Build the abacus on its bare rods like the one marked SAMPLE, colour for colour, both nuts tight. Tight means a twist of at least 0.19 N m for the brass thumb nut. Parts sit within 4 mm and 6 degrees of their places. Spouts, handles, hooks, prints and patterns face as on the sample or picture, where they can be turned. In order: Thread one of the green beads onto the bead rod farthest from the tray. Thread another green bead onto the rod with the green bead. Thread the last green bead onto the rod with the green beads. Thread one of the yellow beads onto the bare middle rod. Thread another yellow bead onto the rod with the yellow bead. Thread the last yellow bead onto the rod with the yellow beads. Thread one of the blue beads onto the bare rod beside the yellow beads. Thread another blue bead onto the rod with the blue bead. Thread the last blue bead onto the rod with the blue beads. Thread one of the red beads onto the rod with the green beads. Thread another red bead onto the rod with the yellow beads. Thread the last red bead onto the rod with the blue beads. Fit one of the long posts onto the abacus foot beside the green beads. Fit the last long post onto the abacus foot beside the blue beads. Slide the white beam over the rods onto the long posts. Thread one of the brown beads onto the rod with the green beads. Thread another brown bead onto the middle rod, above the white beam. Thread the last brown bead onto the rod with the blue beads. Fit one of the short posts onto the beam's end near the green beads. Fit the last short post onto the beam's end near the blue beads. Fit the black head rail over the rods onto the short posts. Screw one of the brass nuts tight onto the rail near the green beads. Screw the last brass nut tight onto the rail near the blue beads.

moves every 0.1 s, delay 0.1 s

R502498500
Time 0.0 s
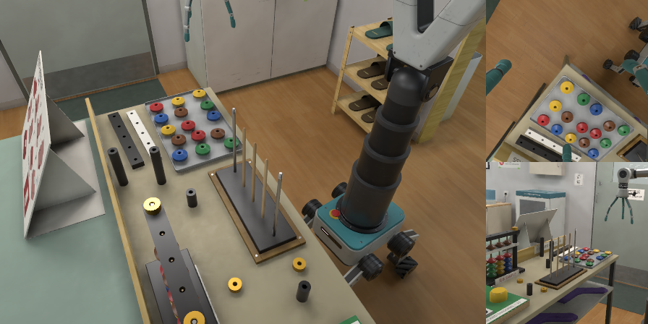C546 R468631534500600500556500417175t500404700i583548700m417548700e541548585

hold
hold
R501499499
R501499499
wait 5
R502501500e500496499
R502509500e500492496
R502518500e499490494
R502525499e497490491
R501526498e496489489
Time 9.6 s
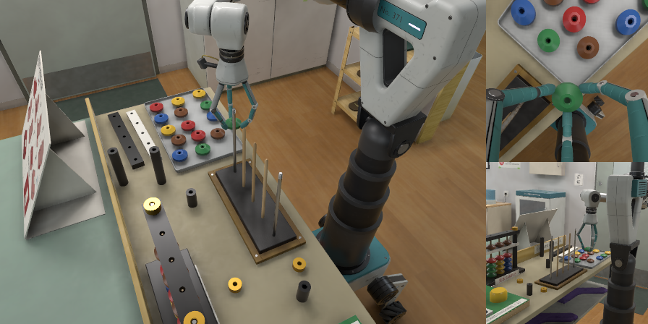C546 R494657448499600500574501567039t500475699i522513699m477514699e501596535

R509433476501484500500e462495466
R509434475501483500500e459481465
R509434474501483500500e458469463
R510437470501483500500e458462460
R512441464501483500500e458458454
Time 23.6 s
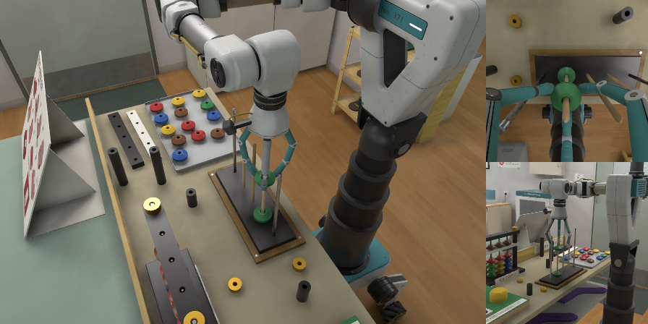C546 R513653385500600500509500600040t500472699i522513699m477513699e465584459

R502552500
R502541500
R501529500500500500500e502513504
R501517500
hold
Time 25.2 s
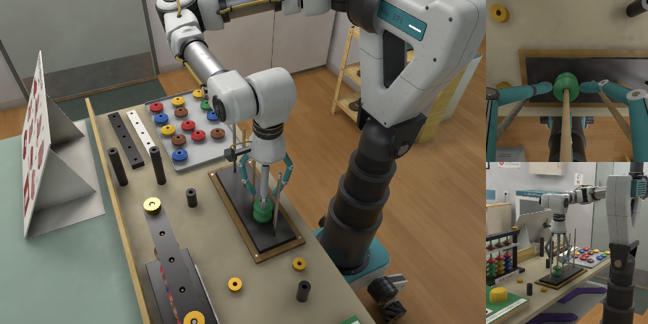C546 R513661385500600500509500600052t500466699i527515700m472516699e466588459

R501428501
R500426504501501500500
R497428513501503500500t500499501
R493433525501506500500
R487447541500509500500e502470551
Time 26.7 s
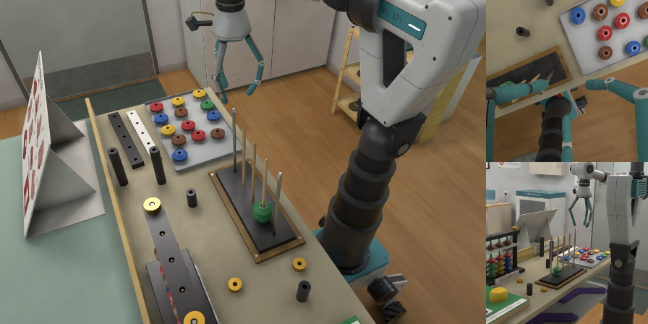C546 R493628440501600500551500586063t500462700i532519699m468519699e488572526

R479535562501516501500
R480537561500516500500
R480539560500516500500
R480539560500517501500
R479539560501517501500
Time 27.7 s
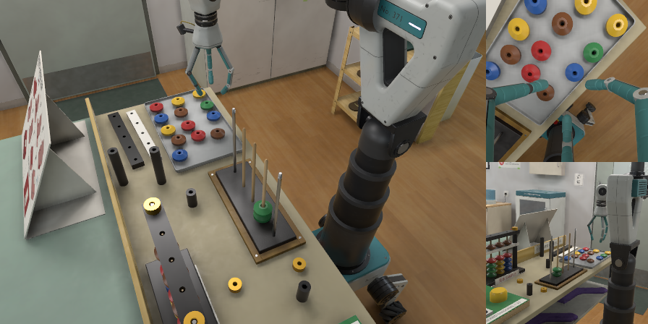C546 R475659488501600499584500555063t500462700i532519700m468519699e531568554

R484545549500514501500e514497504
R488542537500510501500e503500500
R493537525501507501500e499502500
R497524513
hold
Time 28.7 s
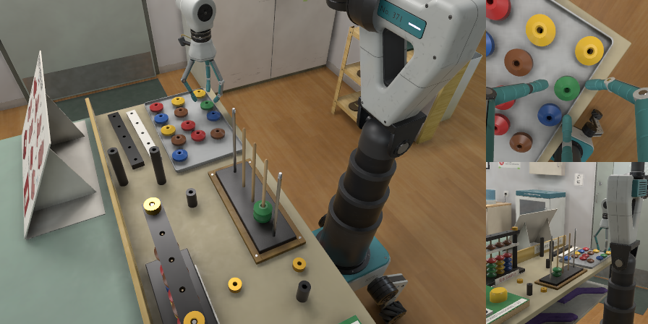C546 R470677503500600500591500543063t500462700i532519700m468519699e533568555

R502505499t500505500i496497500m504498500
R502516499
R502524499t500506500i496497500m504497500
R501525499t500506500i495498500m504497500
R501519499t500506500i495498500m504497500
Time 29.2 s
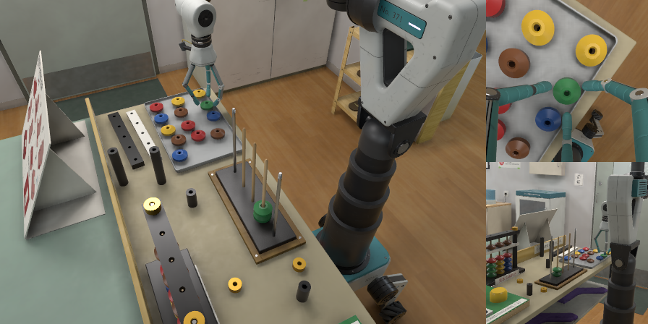C546 R470683503500600500590500543049t500470700i527515700m473516699e530569554

R501511499t500506500i495498500m504498500
Rt500506500i496497500m504498500
Rt500501500i499499500m501500500
Rt500505498i493495498m507496498
Rt500511497i486491496m514492496
Rt500515496i482489494m518489495
Rt500514496
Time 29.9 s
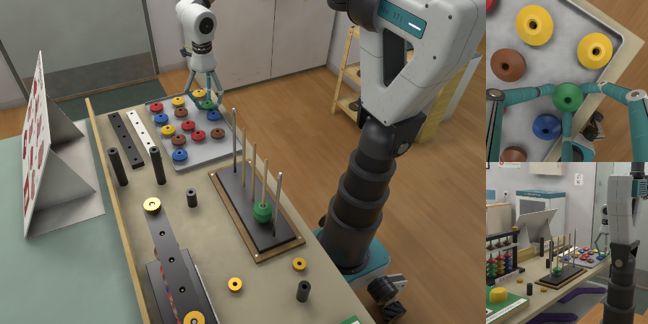C546 R470686503500600500590500543040t500475699i523514699m477514699e529570554

R501497499i482490494m517490495
R502486496500499500500
R504473492500498500500
R508457481500495500500
R513449470501492500500
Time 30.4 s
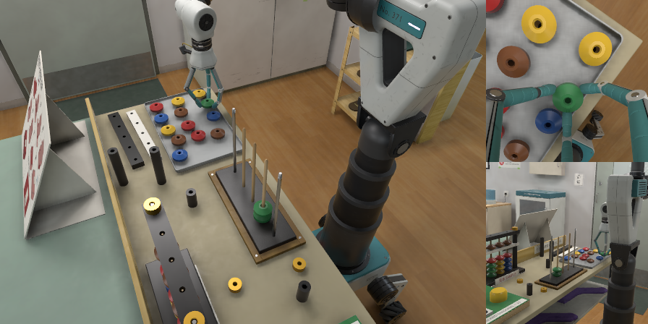C546 R471680500500600500590500544039t500476699i523514699m477514699e531569554

R516446458501489500500
R518448451500487500500
R520451447500485500500
R521454445500485500500
R522455444500485500500
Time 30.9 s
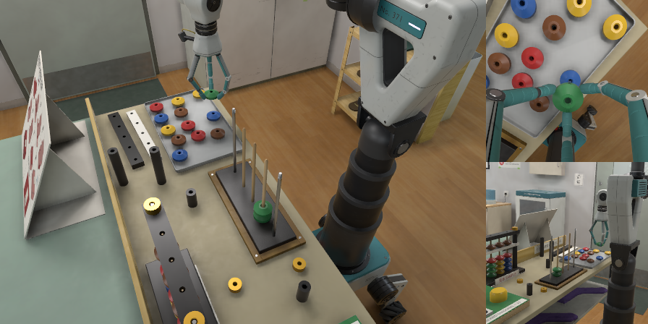C546 R477660482500600500581500559039t500476699i523514699m477514699e527569553

R522455444500485500500
R522455444500484499500
R522455444500484499500
R522455444500484499500
R521455444500485500500e446502465
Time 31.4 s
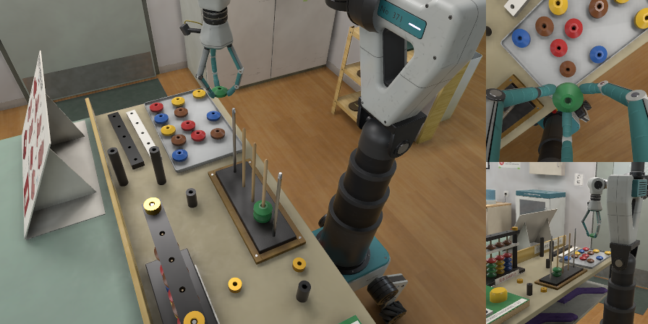C546 R485643460500600500566500575039t500476699i523514699m477514699e510572544

R522456444500485500500
R522456443500485500500
R523459442500484500500
R523462440500484500500
R524471437500484499500e448489429
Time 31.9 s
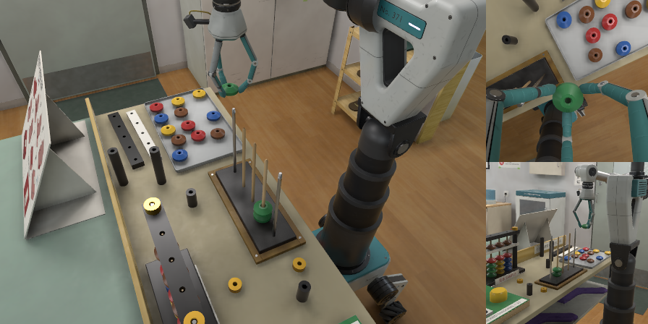C546 R494626437499600500549500587039t500476699i523514699m477514699e485571523

R526480434500484499500e453488424
R526491432500485500500
R527498431500485500500t500512497m518490494
R527504431500485500500
R527507431499485500500
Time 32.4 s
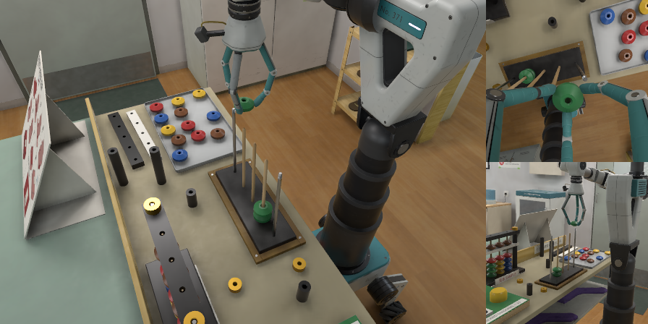C546 R503622411500600501529499596039t500476699i523514699m477514699e468567488

R526510432499485500500
R525512435499486500500e492504427
R522514446499488500500e496504443
R517514460499491500500
R511511476499494500500
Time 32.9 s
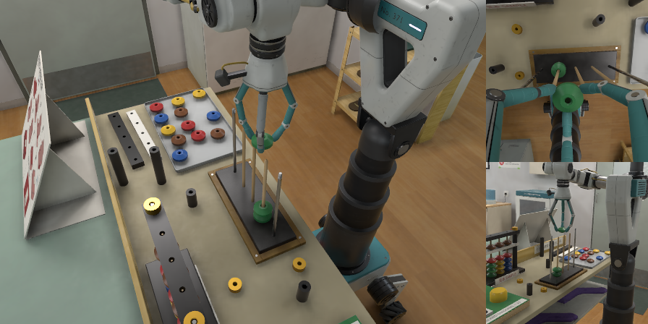C546 R512627387500600501512499599039t500476699i523514699m477514699e464568459

hold
hold
hold
hold
R501504499
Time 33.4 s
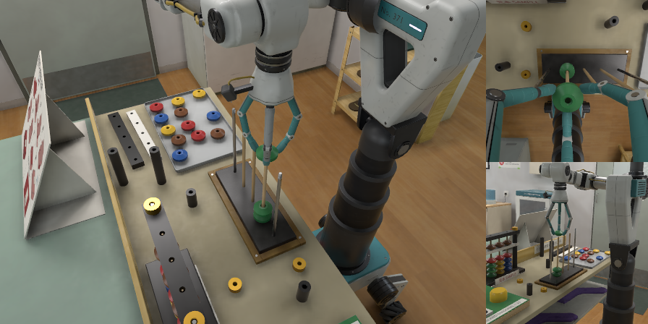C546 R513629384500600500509500600039t500476699i523514699m477514699e464569457

R500509499500500499500
R500513499
R501515499
R501521499
R502529499
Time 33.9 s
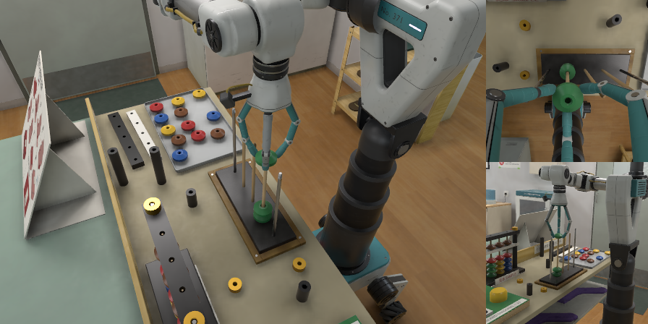C546 R513634384501600500509500600039t500476699i523514699m477514699e464572457

R502540499
R501550499
R501557499
R501560499
R502556499
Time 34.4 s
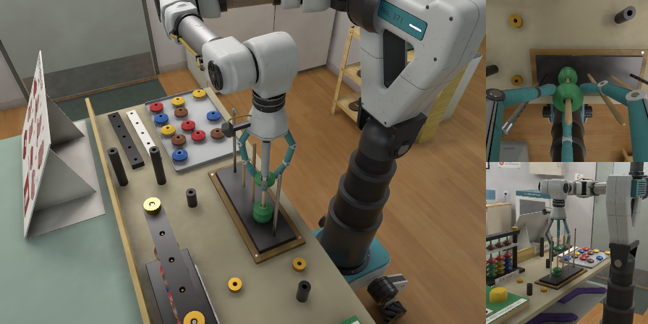C546 R513653384501600500509499600039t500476699i523514699m477514699e465583458

R502550499
R501538500
R501528499
R501516499
hold
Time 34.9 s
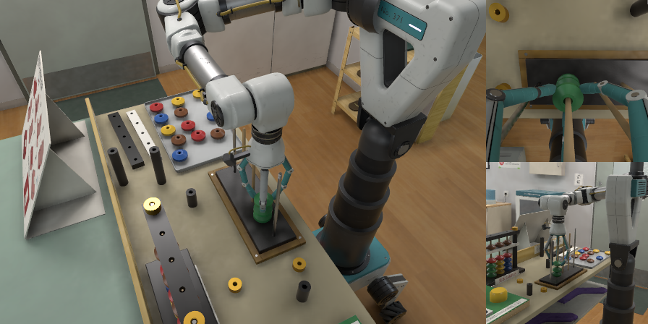C546 R513669384501600500509500600039t500476699i523514699m477514699e466592459

hold
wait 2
R501498499t500506499i491495498m509495498
R501496499t500499500i500500501m500500501
R501495499i501500500m499500500
R501492500t500498500i501500500m499500500
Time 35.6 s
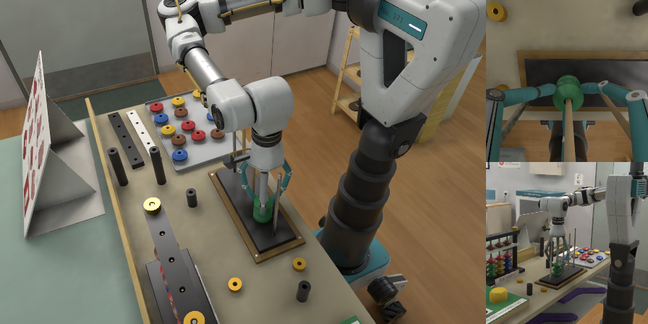C546 R513669384501600500509500600043t500474699i524515700m475515700e466592459

R502482500t500498500i501500499m499500499
R502468500t500497500i502501500m498501500
R502450500t500491500i507504500m493504500e495470500
R501437500501500500500t500490500i507503500e495463498
R500428501
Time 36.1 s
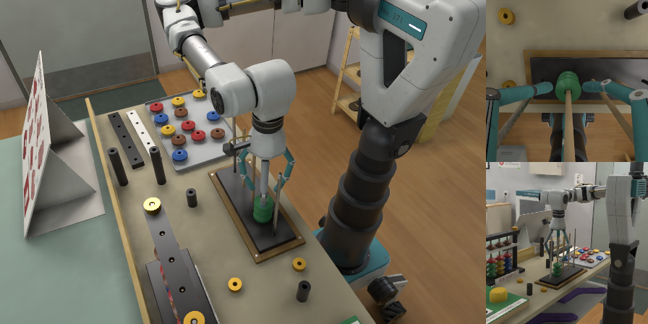C546 R513656384501600500509500600059t500465699i530518700m469518700e465584459

R498426504
R491429512i501500500
R483435523500499500500
R472449536500498500500
R464464546500497500500
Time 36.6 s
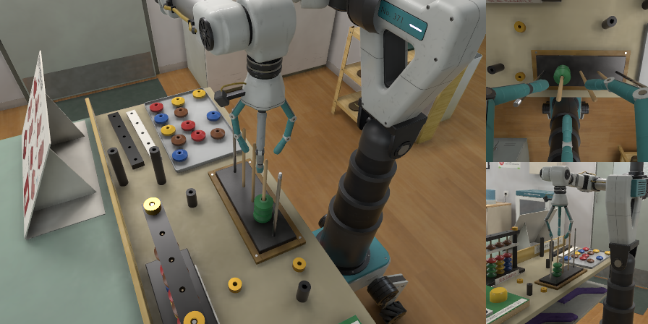C546 R508629390501600500508500600062t500462699i532519700m468519700e464570466

R459478553500496500500
R456488556
R454493558501496501500
R454497558501497501500
R455505556501496501500e529505571
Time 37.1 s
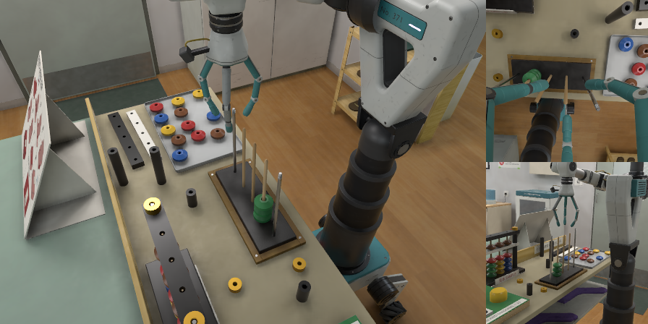C546 R490623412501600500503500600062t500462699i532519700m468519700e470570496

R456514555e533507569
R458525552500496500500
R460533550500496500500
R462539548500496501500
R462542547501496501500
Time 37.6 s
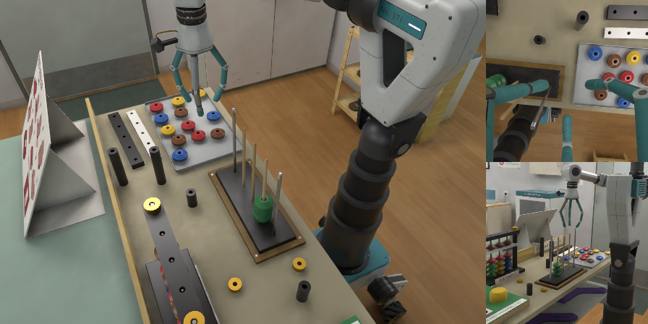C546 R473633433501600500498500600062t500462699i532519700m468519700e483574519

R463543547
R463544547500497501500
R463544547500497501500
R463544547500496501500
R463544545500496501500
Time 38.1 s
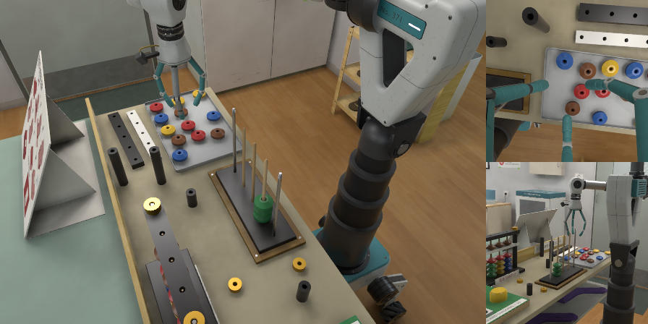C546 R457651451501600500493500600062t500462699i532519700m468519700e494577532

R464545544500496501500
R467547541500497501500
R470548538500497502500
R478544529
R486538519
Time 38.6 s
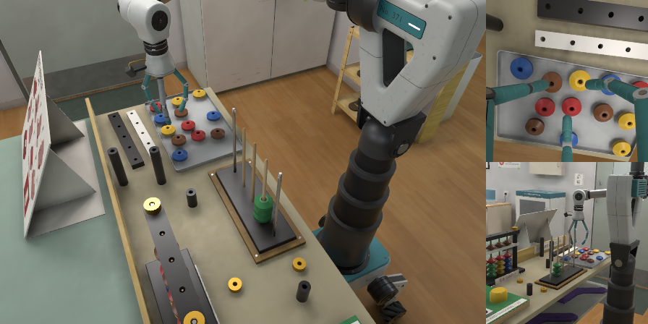C546 R444670467501600500489500599062t500462699i532519700m468519700e498580536

R494525510
hold
hold
hold
R501499499500500500500
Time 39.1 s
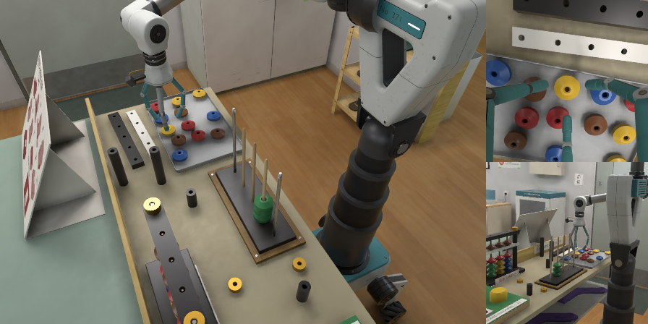C546 R442677470500600500488500599062t500462699i532519700m468519700e498581535

hold
hold
hold
R501510498t500504500i495497500m504497500e497499498
R501521498e495504495
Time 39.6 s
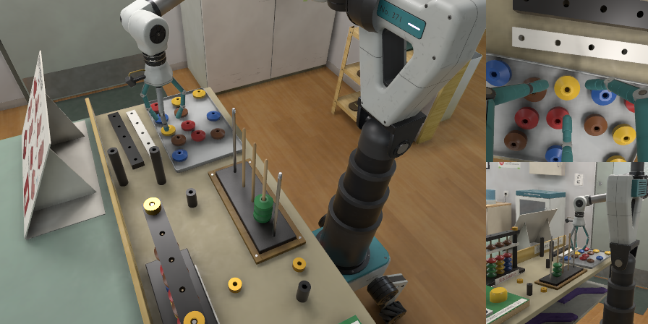C546 R442677470500600500488500599060t500463699i531518700m468518700e498581535

R501526498t500504500i495497500m505497500e494506494
R501524499t500504500i495497500m505497500
R502515499t500504500i495497500m505497500
Rt500504500i495497500m505497500
Rt500504500i495497500m505497500
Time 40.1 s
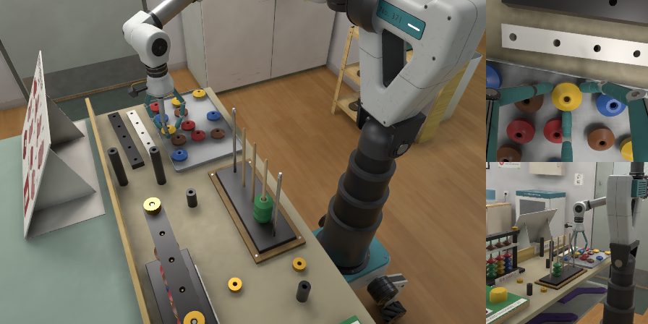C546 R442686469500600500488500599043t500470699i523513700m476514700e496583533

R501500500t500504501i499500500m501500500
Rt500502500i495498499m505498499
Rt500507497i488494496m512494496
Rt500512496i482489494m518489494
Rt500513497i481489494m519489494
R502492498
R504480496i482490494
R510465491500501500500t500513497
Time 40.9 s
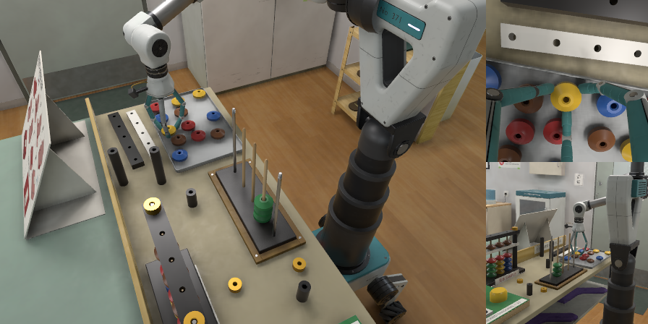C546 R442684469500600500488500599039t500473699i522512699m477513699e496583534

R518452482500502500500
R525446474501504500500
R531445466501504500500
R534447463501505499500
R537449460500505499500
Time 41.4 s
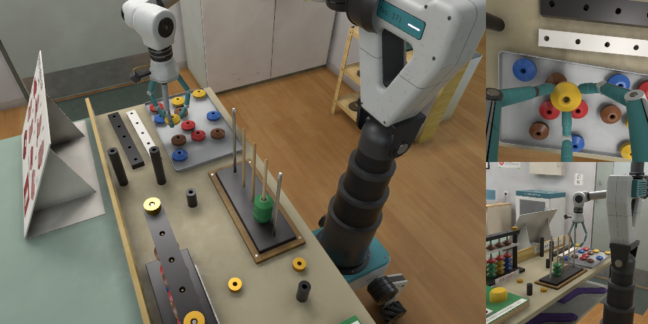C546 R451665459500600500493500600039t500473699i522512699m477513699e497579534

R538451459500505499500
R539452458500505500500
R539452458500505500500e482492482
R538452458500506500500e479490478
R538452459500506499500
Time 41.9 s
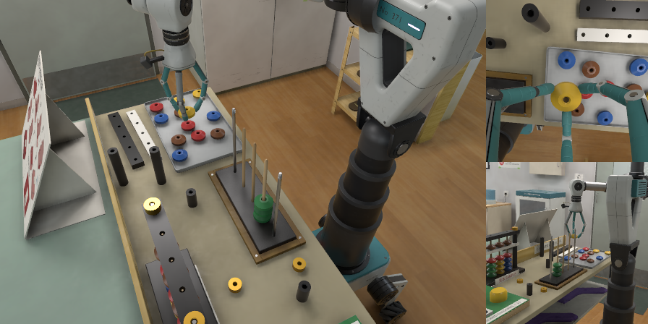C546 R465646443500600500500500600039t500473699i522512699m477513699e490577528

R538452459500506499500
R539452459500505499500
R540453458500505500500
R541457456500505500500
R543462454500505500500e471485449
